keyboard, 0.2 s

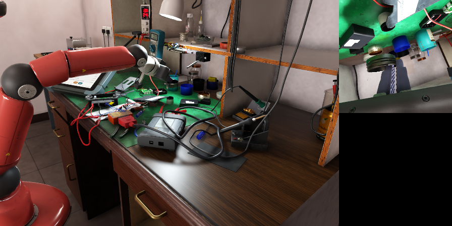R -4 271 993, 48 55 68, -77 -12 63, 5. Camera 1147, 0 39 92, 100 0 0

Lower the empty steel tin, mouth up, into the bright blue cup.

> d18 f6 w43 i4 e1 j2 x5
